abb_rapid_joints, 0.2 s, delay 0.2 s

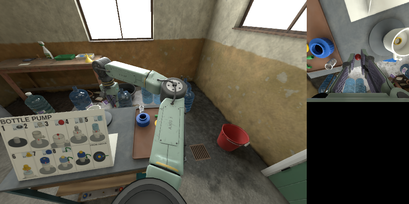R joints 25 104 -85 86 -76 97 -103, 750 187 152, -1 0 -100, 25 97 -1, 16. Torso joints 605. Base. Camera 241 -8 584, 76 -7 -65, -10 -100 0
MoveAbsJ [24.7,103.6,-84.7,86.1,-76.4,96.6,-102.7], vmax, fine, tool0;
g_MoveTo 16.0;
Set_torso [605.3];
Set_base [0.0,0.0,0.0];

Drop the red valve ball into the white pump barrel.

MoveAbsJ [9.8,104.5,-86.5,73.9,-76.9,97.3,-100.1], vmax, fine, tool0;
g_MoveTo 13.6;
Set_base [0.0,-0.1,0.0];
